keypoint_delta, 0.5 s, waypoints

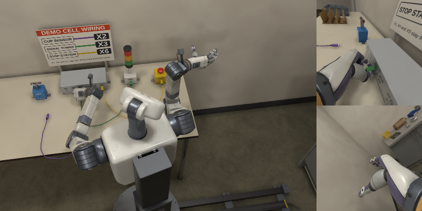R 245 1145 1167, 29 14 95, 96 -3 -29, 96, tips 15 -12 123, 21 106 124, 4 106 125, -13 107 122, -28 104 102. L -475 1601 1253, -10 75 66, 99 1 15, 2, tips 12 -36 123, 16 -60 125, 7 -45 63, -10 -43 56, -22 -42 51. Base. Camera 1647, 1 81 58, 100 -1 0

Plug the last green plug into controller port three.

R499501504501501500501501500 L499501499498500500506500501t506470486i507532484m500500500r500501499l501501500 B500500500
